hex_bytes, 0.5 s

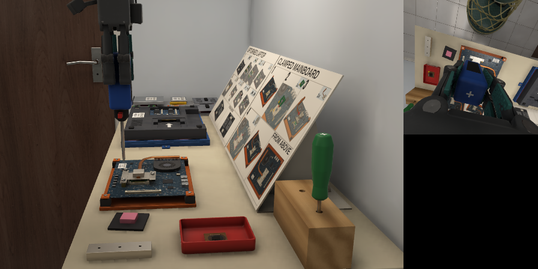R -161 104 840, 0 100 0, -6 0 100, 42. Base. Camera 365, 0 26 97, 100 0 0

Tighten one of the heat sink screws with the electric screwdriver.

81E80F8D78087FB7E5AD8800800800
